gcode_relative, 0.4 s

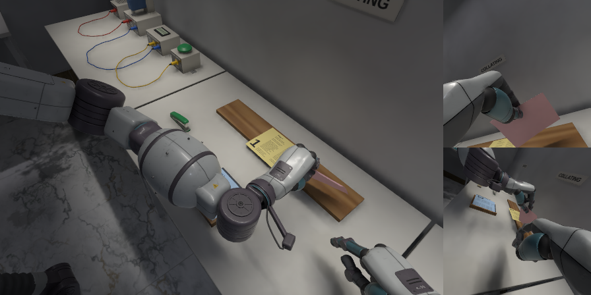R 676 -477 880, 9 16 -98, 49 85 18, 0, tips 44 96 117, 40 136 150, 8 50 80. L 779 -253 938, 76 1 -64, -63 -20 -75, 0, tips 22 -49 154, 25 -67 156, 9 -56 78. Base. Camera 366 -424 1453, 41 53 -75, 79 -61 0

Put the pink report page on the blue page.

T2 G91 G1 X-47.5 Y66.5 Z-1.8 A0.4 B-0.3 C-0.6 S0.0
T2 M100 (thumb) -0.1 2.1 0.9
T2 M100 (index) -0.4 -1.3 0.6
T2 M100 (middle) 0.0 0.0 1.1
